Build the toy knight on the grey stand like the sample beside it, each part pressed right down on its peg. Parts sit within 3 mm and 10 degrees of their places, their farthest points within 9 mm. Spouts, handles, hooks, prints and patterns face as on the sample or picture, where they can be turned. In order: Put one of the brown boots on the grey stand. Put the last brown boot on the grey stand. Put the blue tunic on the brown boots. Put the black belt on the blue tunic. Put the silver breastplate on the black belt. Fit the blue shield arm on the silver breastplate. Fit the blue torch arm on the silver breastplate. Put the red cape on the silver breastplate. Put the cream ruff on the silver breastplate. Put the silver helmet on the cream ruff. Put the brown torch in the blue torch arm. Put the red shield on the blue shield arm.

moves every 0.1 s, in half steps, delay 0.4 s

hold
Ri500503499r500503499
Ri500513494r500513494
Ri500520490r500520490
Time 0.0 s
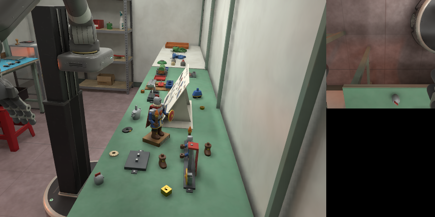C524 R376596415500600500514500599152t500408676i530590678m500590678r470590678e411474491

Ri500528482r500528482
Ri500522485r500522485
Ri500515489r500515489
Ri500508494r500508494
hold
Rt500501500m500499500
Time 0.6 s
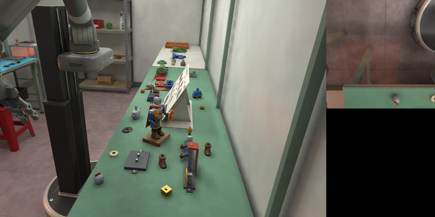C524 R376596415500600500514500599152t500407676i530620661m500590678r470620661e411474491

R503492501500498500500t500509500m500491500
R507480503500494500500t500512500m500488500
R519476506500484500500t500511500m500489500
R537480511500472500500t500509499m500490499
R553490517500458500500t500508499m500489499
R565500521503448501500t500507500m500489500
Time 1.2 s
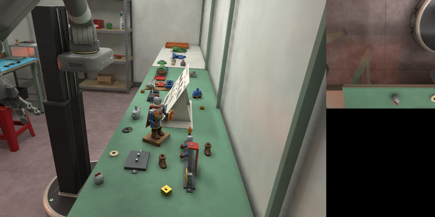C524 R377594415500600500512500599144t500415677i530623658m500582679r470623658e411473492

R572508524503444501500t500507500m500488500
R572512521500442500500t500507500m500488500
R572512524500442500500t500508500m500488500e507486517
R572510524503442501500t500508500m500488500e507488514
R571510522503442501500t500508500m500488500
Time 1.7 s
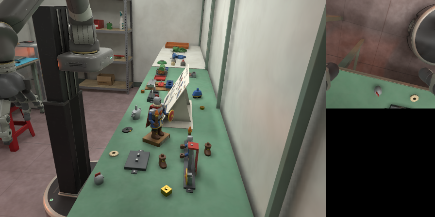C524 R392592420500600501471499596116t500426676i530623658m500566678r470623658e414467498

R573514523500442500500t500509500m500488500
R573512523500442500500t500509500m500488500
R572510524501442502500t500510500m500488500
R572512524501442502500t500510500m500495500
R572512524502442499500t500509500m500495500
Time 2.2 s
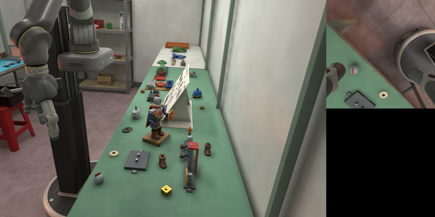C524 R410595425499600501427498568090t500436676i530623658m500549678r470623658e418464502

R572512524500442500500t500511500m500496500
R571512522500442500500t500511500e509500503
R573512523500442500500t500512500e508502502
R572512524500442500500t500501499m500498499e514504503
R573512525500442500500t500510498i500499501m500483496r500499501e517504503
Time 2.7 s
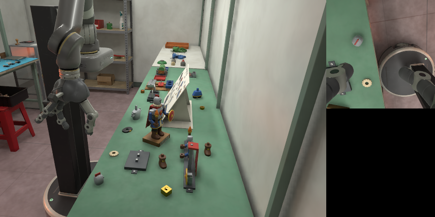C524 R430599432497600500402497517066t500448676i530623658m500538678r470623658e423463505

R572510524500442500500t500505499i500501499m500500501r500501499e517506500
R571510522500442500500t500509498i500500499m500491498r500500499e517508500
R571512522500442500500t500502501i500502498m500508502r500502498e519508499
R572512524498442501500i500503497r500503497e518510498
R573512523498442501500t500499501
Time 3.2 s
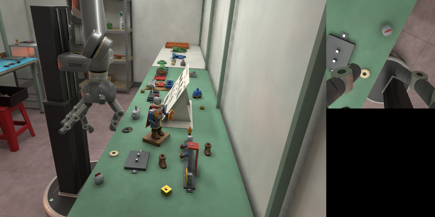C524 R451602438497600498408496461044t500460675i530623659m500527676r470623659e427464505

R572512524500442500500
R572510524500442500500i500504496m500502500r500504496
R571510522499442498500
R572512524499442498500
R572514524499442498500i500505496r500505496
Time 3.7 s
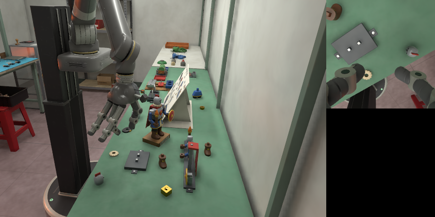C524 R471606445497600496444495417046t500463676i530622660m500533678r470622660e432468505

R571514522499444498500
R565528521498446501500i500503497r500503497
R561546519498450501500
R546562515499464498500e525548473
R526570509501480497500
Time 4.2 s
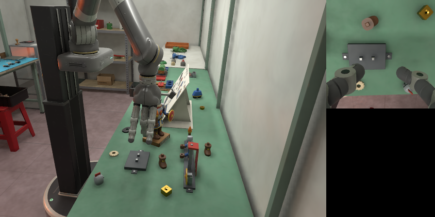C524 R491609451500600495498495400048t500463676i530623658m500535678r470623658e439473503

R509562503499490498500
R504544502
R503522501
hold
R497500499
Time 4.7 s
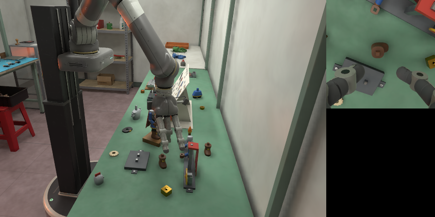C524 R503626455501600494534494406048t500463676i530625656m500535678r470625656e446485498

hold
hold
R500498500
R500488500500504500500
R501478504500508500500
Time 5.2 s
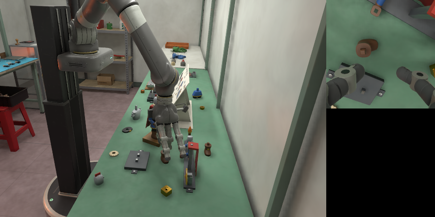C524 R504629455502600494534494406048t500463676i530625656m500535678r470625656e447487497

R503476508500520500500
R502482511500536500500
R503490515500548500500
R502498518501556502500
R504504519501560502500
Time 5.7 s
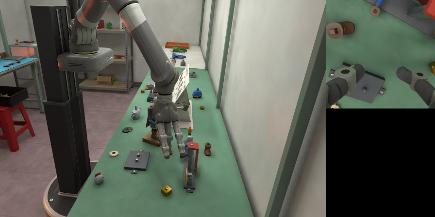C524 R504625456502600494525493404048t500463676i530625656m500535678r470625656e447484499

R505506518500562500500
R505508518500562500500e522502519
R505508521500562500500
R504508519500560500500
R504508519500560500500
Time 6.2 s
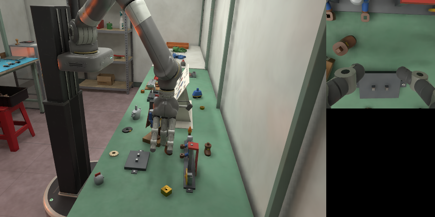C524 R505624460498600494472494404048t500463676i530625656m500535678r470625656e454482506

R505514518500560500500
R504526517500556500500
R503546512500542500500
R501562509500528500500
R501562504500514500500
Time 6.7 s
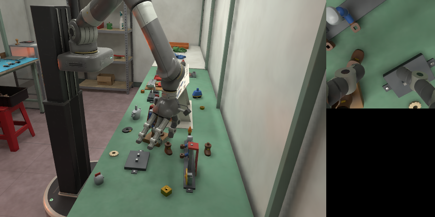C524 R506627466496600496426494433048t500463676i530625656m500535678r470625656e461484512

R500552500e513538487
R498538501e505526487
R500524500e504518492
R502510499e502506499
Re500502500
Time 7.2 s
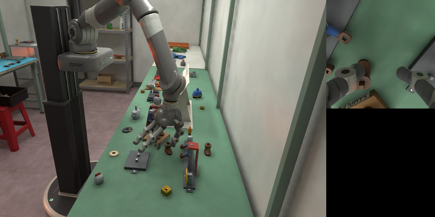C524 R506641468494600498410494458048t500463676i530625656m500535678r470625656e468494511

hold
hold
R508496509501498502500
R517492518504496502500
R521490524507492503500
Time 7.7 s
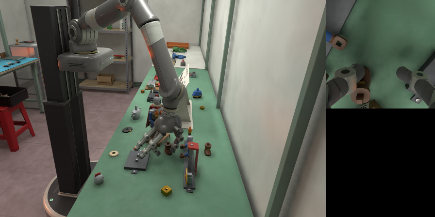C524 R506645468495600498410494457048t500463676i530625656m500535678r470625656e468497510

R519492528508490504500
R510500529509488506500
R503506529509488506500
R497508524508490504500
R492508517505494504500
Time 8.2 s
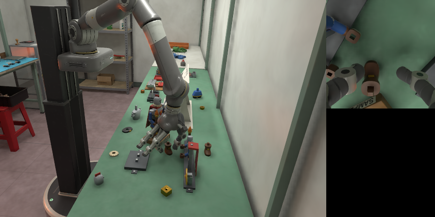C524 R511643474492600502413494451048t500463676i530625656m500535678r470625656e469497512

R494506509
hold
hold
Rt500504500m500496500
Rt500505500m500495500
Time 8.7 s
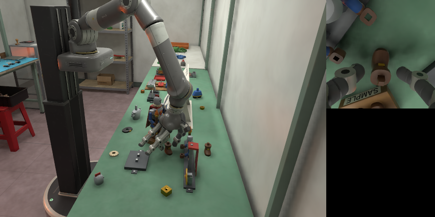C524 R510645479488599507416493445048t500463676i530625656m500535678r470625656e471499512

Rt500505500m500495500
Rt500505500m500495500
Rt500505500m500495500
Rt500505500m500495500
Rt500505500m500495500
Rt500505500m500495500
Rt500505500m500495500
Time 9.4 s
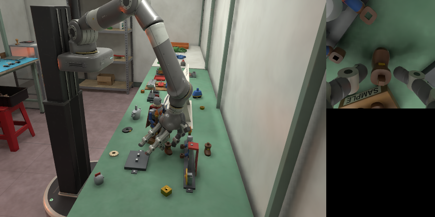C524 R510645479488599507416493445035t500470676i530625656m500528678r470625656e471499512

Rt500505500m500495500
Rt500506498i500498502m500489496r500498502
Rt500520492i500493506m500468485r500493506
Rt500532483m500452470
Rt500534481i500492506m500450467r500492506
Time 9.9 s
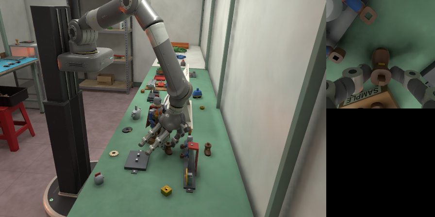C524 R510645479488599507416493445025t500475676i530625656m500523679r470625656e471499512

Rt500535481i500492506m500449467r500492506
Rt500534483i500492506r500492506
Rt500533483i500492505r500492505
Ri500492505r500492505
Ri500492505r500492505
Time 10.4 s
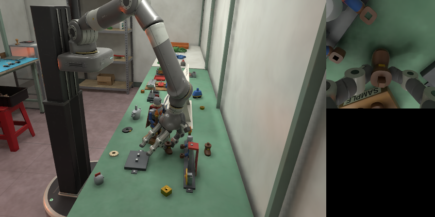C524 R510645479488599507416493445017t500479674i530617663m500520677r470617663e471499512

R500498500i500492505r500492505
R500486500i500492505r500492505
R498470501500498500500i500492504r500492504
R497446499500492500500
R495428496500484500500e473448506
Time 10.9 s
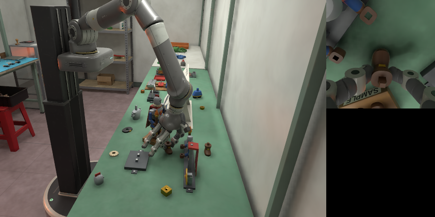C524 R510645479488599507416493445017t500479674i530605671m500520677r470605671e471499512

R493416493500470500500i500497501r500497501
R487414492500456500500
R484420491501446502500
R484430491501442502500
R482436488501440502500
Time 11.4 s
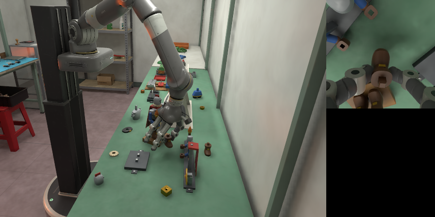C524 R509629478488599505425494435017t500479674i530596676m500520677r470596676e465487514

R484440487500438500500
R482442488500438500500
R480446489500438500500
R482450488498438501500e457464500
R482454488498436501500e457468500
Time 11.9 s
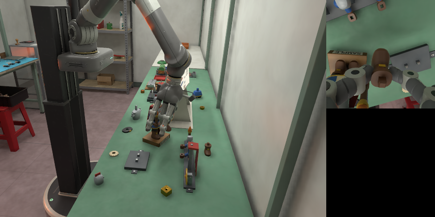C524 R504611475487599498466493406017t500479674i530594676m500520677r470594676e454472518

R481458486501436502500
R482460488501436502500
R482462488500436500500
R479468487500436500500
R481472486500436500500
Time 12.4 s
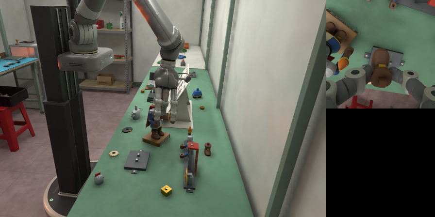C524 R499597472491599490527492404017t500479674i530594676m500520677r470594676e442462519

R481474486500436500500
R481478486500436500500
R479482487502436499500
R479488487502436499500e453496481
R480490485500434500500
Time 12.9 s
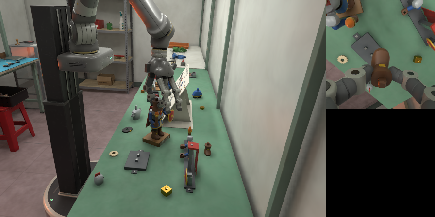C524 R494587468500599486582492443017t500479674i530594676m500520677r470594676e430456519

R480494485500434500500
R481498486500436500500
R481504486500436500500
R483508485502434499500
R482510484503434501500
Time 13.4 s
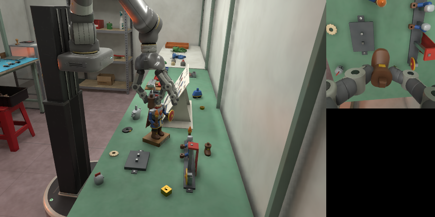C524 R489584464508599488600492497017t500479674i530594676m500520677r470594676e418454515

R480514485500436500500
R481518486500436500500e462528458
R484522487500434500500
R482526484502436499500
R483532485502438499500
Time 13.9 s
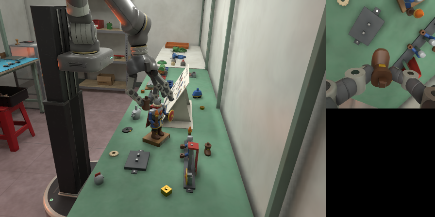C524 R484585460513599496582492556017t500479674i530594676m500520677r470594676e408459507

R484548487500440500500
R485568488500444500500
R488590489500456500500
R491606494498468501500
R495612496498478501500
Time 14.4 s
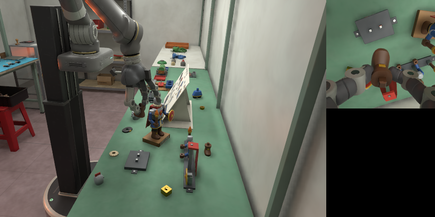C524 R478595456513599506528491595017t500479674i530594676m500520677r470594676e400469494

R499610498499486498500
R500598500499494498500e515562465
R498578501e515550475
R498554501e514534485
R500534500e509522492
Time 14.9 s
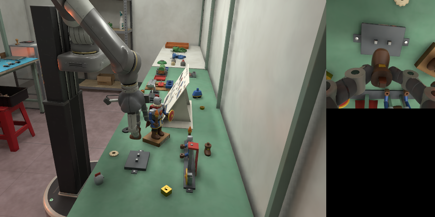C524 R476624454510599510499490600017t500479674i530594676m500520677r470594676e404488480

R499516498
hold
hold
hold
hold
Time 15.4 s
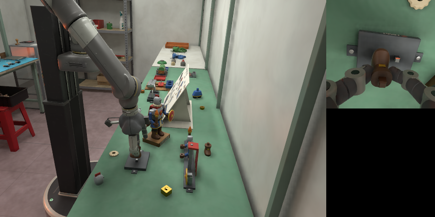C524 R476638454511599509499491600017t500479674i530594676m500520677r470594676e407498476

R500502500
R500504500500498500500
R499506498
R497508499
R498510501
R501510502
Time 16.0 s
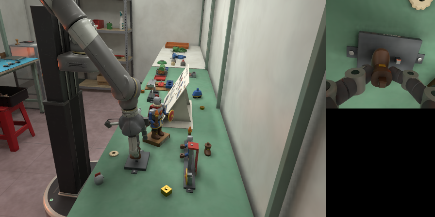C524 R476638454511599509499491600017t500479674i530594676m500520677r470594676e407498476

R500508500
R500508500
R500510500
R500510500
R500506500
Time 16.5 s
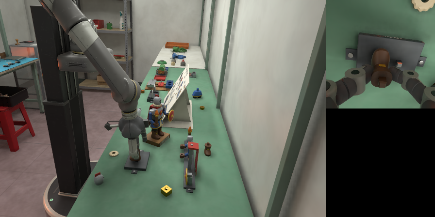C524 R476641454511599509498491600017t500479674i530594676m500520677r470594676e407499475

R500502500
hold
hold
R500506500
R500512500
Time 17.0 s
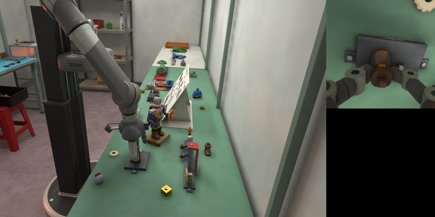C524 R476643454511599509498491600017t500479674i530594676m500520677r470594676e408501475

R501516502
R501520502
R501524502
R501528502
hold
R501526504501500502500
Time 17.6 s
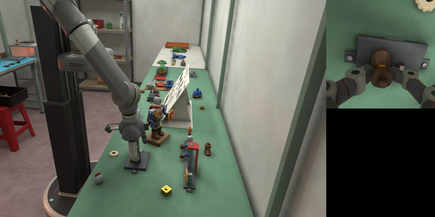C524 R476643454511599509498491600017t500480674i530594676m500520677r470594676e408501475

R499520503
R499514503
R499508503
R499502503
hold
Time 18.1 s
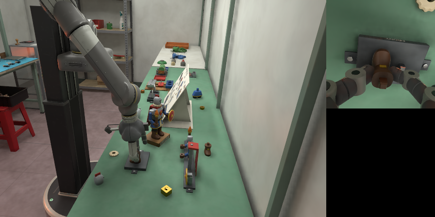C524 R476643454511599509498491600017t500480673i530594676m500520676r470594676e408502475

hold
R501502502t500525488m500459478
R501500502t500509497m500485495
Rt500499500m500500501
Rt500498500m500502500
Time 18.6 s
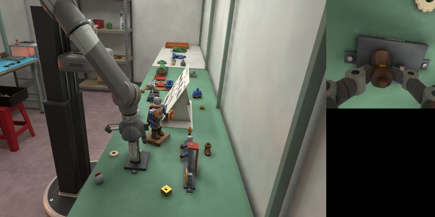C524 R476643454510599509498491600019t500478674i530594676m500521677r470594676e408501475

Rt500497500m500503500
Rt500497499m500503499
Rt500493501i500514492m500506500r500514492
Rt500492501i500520489r500520489
Rt500495502i500520488r500520488
Rt500497501i500514490m500502501r500514490
R500498500i500512491r500512491
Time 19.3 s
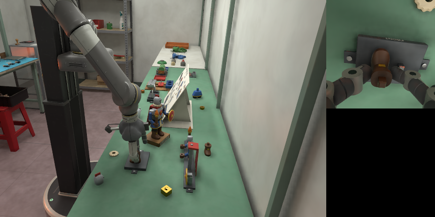C524 R476643454510599509498491600030t500473674i530600673m500526677r470600673e408501475

R500486500
R500470500
R500448500i500502498r500502498
R500428500i500501499r500501499
R506408498
